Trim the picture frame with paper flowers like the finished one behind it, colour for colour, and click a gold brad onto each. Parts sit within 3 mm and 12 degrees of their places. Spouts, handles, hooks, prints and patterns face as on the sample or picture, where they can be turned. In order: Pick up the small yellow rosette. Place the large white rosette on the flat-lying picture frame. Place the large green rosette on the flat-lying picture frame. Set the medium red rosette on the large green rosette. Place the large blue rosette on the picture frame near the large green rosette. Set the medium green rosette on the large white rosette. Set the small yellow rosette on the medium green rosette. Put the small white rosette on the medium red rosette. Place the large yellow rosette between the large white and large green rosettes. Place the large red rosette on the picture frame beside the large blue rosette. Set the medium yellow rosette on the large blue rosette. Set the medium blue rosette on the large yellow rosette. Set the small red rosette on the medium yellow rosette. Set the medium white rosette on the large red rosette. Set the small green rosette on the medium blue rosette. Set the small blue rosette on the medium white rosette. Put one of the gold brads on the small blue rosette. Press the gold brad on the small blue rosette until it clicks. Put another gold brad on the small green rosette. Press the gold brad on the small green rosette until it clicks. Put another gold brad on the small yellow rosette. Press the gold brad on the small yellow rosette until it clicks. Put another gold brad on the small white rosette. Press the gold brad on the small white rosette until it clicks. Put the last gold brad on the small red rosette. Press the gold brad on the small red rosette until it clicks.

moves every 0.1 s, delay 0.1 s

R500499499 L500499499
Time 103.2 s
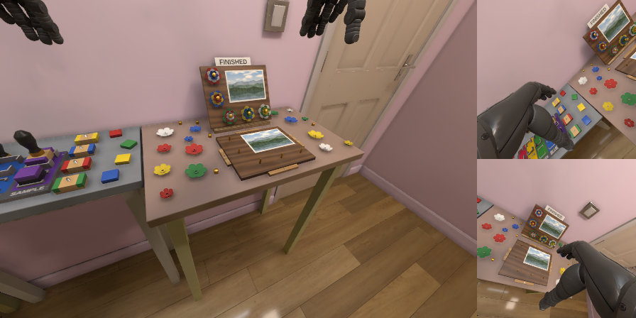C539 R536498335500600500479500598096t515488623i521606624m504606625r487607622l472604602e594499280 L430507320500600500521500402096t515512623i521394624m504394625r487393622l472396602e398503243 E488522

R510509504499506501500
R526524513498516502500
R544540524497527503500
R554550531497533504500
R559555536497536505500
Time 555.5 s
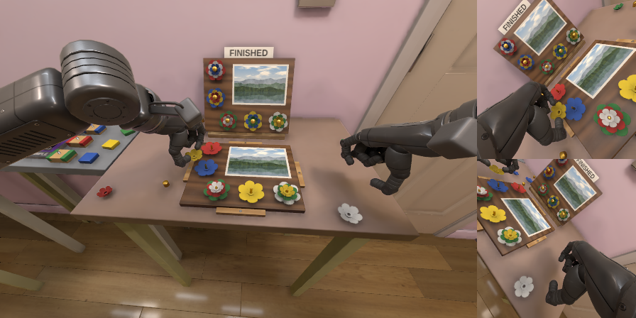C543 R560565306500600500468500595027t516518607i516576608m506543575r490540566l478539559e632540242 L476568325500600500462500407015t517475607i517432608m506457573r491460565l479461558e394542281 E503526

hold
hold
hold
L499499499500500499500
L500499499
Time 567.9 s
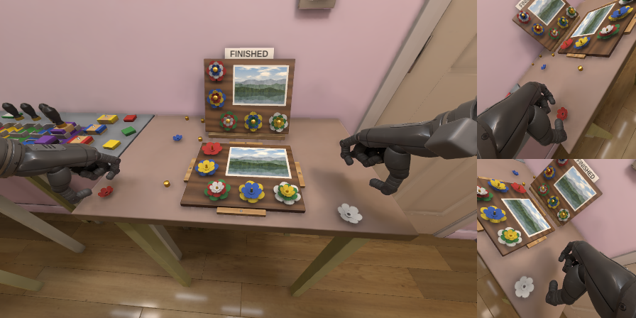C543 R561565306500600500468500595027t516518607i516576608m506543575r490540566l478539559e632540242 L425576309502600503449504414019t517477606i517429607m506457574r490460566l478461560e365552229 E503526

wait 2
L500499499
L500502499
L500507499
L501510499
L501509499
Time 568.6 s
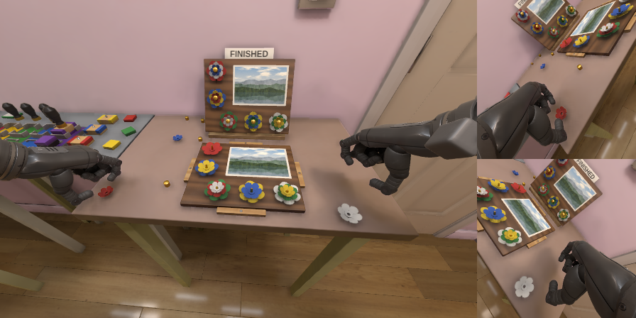C543 R560565306500600500468500595027t516518607i516576608m506543575r490540566l478539559e632540242 L425578309502600503449504414019t517477606i517429607m506457574r490460566l478461560e364552228 E503526

L500506500t501495500i501505500
L500503500500499500500
L500501499i500505500
hold
L500499499t500499500
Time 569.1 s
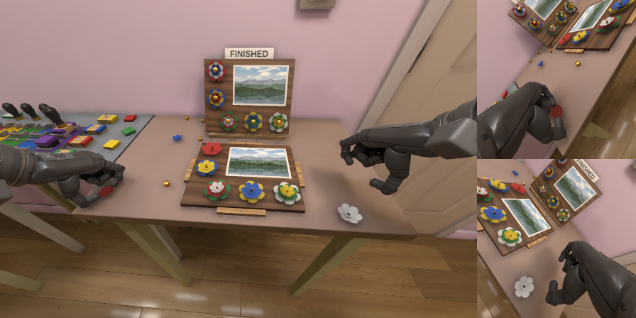C543 R561565306500600500468500595027t516518607i516576608m506543575r490540566l478539559e632540242 L426581309502600503449504414012t517473606i517434607m506457574r490460566l478461560e364552228 E503526

Lt500499500
Lt500502500
Li500501500m500500499r500500498l501500499
Lt500501500i500503500m500500498l501500498
L500498499t500499500m500500497r500500497
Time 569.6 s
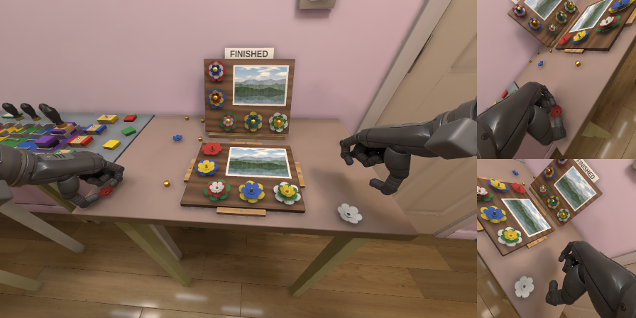C543 R561565306500600500468500595027t516518607i516576608m506543575r490540566l478539559e632540242 L425581309502600503449504414013t517474606i517435608m506457573r490460565l479461559e364552228 E503526

L500496499l500500498
L500493499r499499498
L502488500t500499500i500502500
L505481500500499500500i500502499
L514477503500495500500t500498499
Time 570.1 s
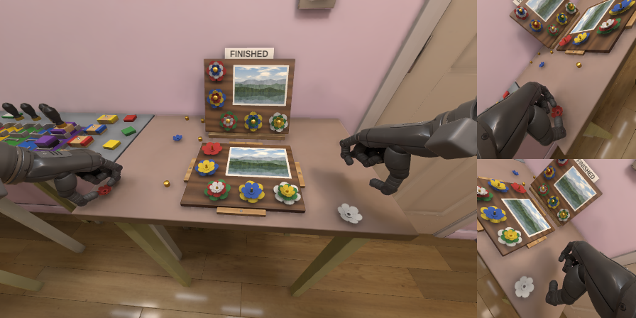C543 R560565306500600500468500595027t516518607i516576608m506543575r490540566l478539559e632540242 L426578309502600503449504414011t517473606i518437608m506457571r490459562l479461557e365552230 E503526

L525478506500491501500e505493532
L536483509499487501500t500499500i500501500r500500501e511489544
L543489511499484501500e517485551
L547494512499483500500m500500501l500500501
L549496511499483500500r500500501
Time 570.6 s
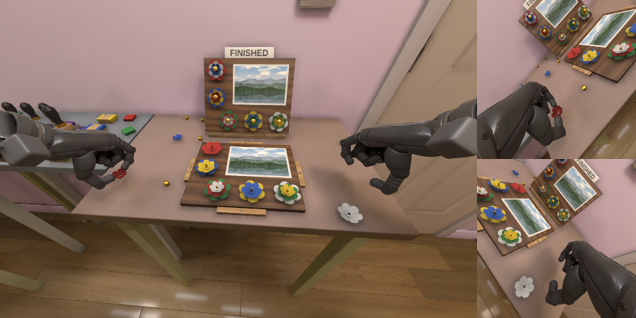C543 R561565306500600500468500595027t516518607i516576608m506543575r490540566l478539559e632539242 L442569314501600502468502405010t517472606i518437608m506457571r490459563l479461557e372546252 E503526

L549498511499482500500
L548497512500482500500m500499501r500500501e542481554
L546498512500482500500e544481548
L543497511500484500500l501500501e547483542
L538497509499486500500m500500501e542485533
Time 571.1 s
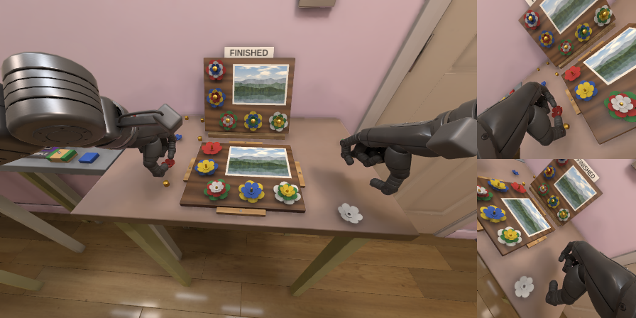C543 R561565306500600500468500595027t516518607i516576608m506543575r490540566l478539559e632540242 L466568320500600501499501400010t517472607i518437608m506456572r490459564l478461558e393537278 E503526

L530498507499489500500e537490525
L521498505500492500500e527494517
L513499503500495500500
L507499501500497500500
hold
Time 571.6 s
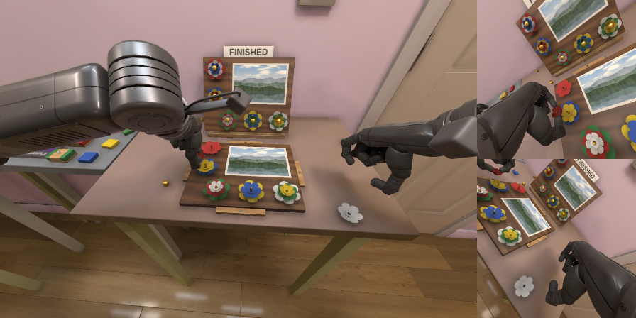C543 R559559306500600500468500595027t516518607i516576608m506543575r490540566l478539559e630534242 L477562324500600500515500401010t517472607i518437608m506457573r490459564l479461559e404527286 E503526

hold
hold
hold
L500501500500504498500
L502502500500508497500
